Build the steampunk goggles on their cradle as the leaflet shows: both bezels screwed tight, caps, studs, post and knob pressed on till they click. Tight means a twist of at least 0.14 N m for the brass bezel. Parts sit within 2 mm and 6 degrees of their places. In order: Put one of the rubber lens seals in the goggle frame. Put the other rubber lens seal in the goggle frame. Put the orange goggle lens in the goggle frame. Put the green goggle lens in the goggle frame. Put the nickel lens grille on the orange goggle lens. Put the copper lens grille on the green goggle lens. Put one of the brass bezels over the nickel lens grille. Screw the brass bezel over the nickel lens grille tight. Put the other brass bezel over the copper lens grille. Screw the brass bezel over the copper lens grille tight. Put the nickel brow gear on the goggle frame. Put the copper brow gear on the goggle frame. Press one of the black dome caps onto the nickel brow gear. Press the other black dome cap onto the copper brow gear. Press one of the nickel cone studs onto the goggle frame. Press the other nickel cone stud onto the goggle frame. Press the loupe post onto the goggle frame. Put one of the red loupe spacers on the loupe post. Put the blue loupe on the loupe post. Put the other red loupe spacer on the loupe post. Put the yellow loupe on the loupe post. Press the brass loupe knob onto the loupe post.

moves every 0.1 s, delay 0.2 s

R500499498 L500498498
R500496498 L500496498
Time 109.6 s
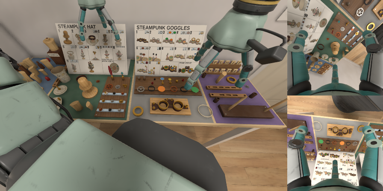C554 R547553308500600500410500543142t500418647i571541647m429541647e605514275 L453552372500600500590500457142t500582647i571459647m429459647e418486311 E526553

R500490498e500492501 L500490498e503492503
R501481499e500483500 L501481498e503483503
R501472499e500474500 L501471498e503475502
R501467498e499470499 L501466498e504472502
R500468498e499471500 L500467498e504473502
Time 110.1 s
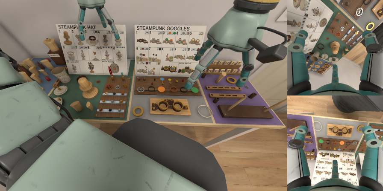C554 R547552308500600500410500543142t500418647i571541647m429541647e605513274 L453551372500600500590500457142t500582647i571459647m429459647e418485310 E526553

R500470498e499473500 L500470499e503474503
R500473499e500474501 L500473499e502475504
R500474499e501475501 L500474499e502474504
R501479498e502479502 L501478498e501476505
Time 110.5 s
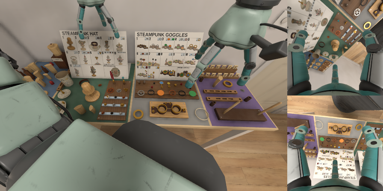C554 R547551308500600500410500544142t500418647i571541647m429541647e605512274 L453550372500600500590500456142t500582647i571459647m429459647e419485310 E526553

R501487498 L501486498
hold
hold
hold
